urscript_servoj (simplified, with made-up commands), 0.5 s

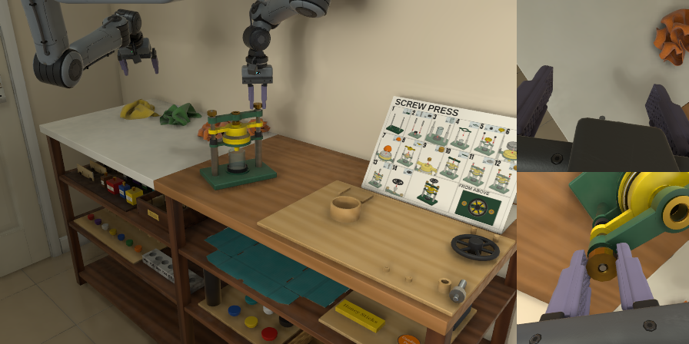R joints 60 15 -76 59 -78 -28 111, 534 -112 237, 1 0 -100, -27 96 0, 28. L joints 12 10 -2 94 3 -73 19, 608 324 320, 54 16 -83, 31 -95 2, 94. Torso joints 782. Base. Camera -896 -480 648, 89 23 -40, 24 -97 -2
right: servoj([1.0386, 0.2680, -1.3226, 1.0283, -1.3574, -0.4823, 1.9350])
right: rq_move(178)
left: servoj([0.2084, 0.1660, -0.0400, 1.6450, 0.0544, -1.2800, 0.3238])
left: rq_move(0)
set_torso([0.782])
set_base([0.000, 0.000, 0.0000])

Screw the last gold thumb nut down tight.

right: servoj([1.0282, 0.2687, -1.2958, 1.0248, -1.3652, -0.4925, 2.3961])
right: rq_move(138)
left: servoj([0.2086, 0.1662, -0.0396, 1.6466, 0.0542, -1.2823, 0.3237])
set_torso([0.781])
set_base([0.000, 0.000, -0.0001])
